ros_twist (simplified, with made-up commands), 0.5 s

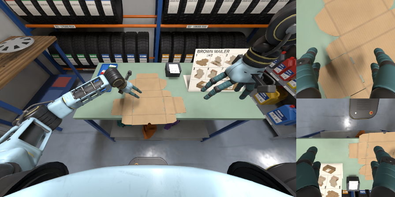R 358 -285 1195, 0 0 -100, 0 100 0, 112, tips 19 -66 131, 19 66 131, -19 66 131, -19 -66 131. L 546 117 978, 39 -16 -91, -44 -90 -4, 112, tips 19 66 131, 19 -66 131, -19 -66 131, -19 66 131. Base. Head 0 55. Camera 126 -1 1489, 57 0 -82, 0 -100 0

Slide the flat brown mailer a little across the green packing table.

right_twist: {linear: {x: 0.000, y: 0.000, z: 0.000}, angular: {x: 0.00, y: 0.00, z: 0.00}}
right_gripper: {position: 0.112}
right_thumb: {thumb_x: 0.000, thumb_y: 0.000, thumb_z: 0.000}
right_index: {index_x: 0.000, index_y: 0.000, index_z: 0.000}
right_middle: {middle_x: 0.000, middle_y: 0.000, middle_z: 0.000}
right_ring: {ring_x: 0.000, ring_y: 0.000, ring_z: 0.000}
left_twist: {linear: {x: -0.103, y: 0.082, z: -0.013}, angular: {x: 0.09, y: 0.59, z: 0.67}}
left_gripper: {position: 0.112}
left_thumb: {thumb_x: 0.000, thumb_y: 0.000, thumb_z: 0.000}
left_index: {index_x: 0.000, index_y: 0.000, index_z: 0.000}
left_middle: {middle_x: 0.000, middle_y: 0.000, middle_z: 0.000}
left_ring: {ring_x: 0.000, ring_y: 0.000, ring_z: 0.000}
cmd_vel: {linear: {x: 0.000, y: 0.000}, angular: {z: 0.000}}
head: {pan: 0.00, tilt: 0.00}
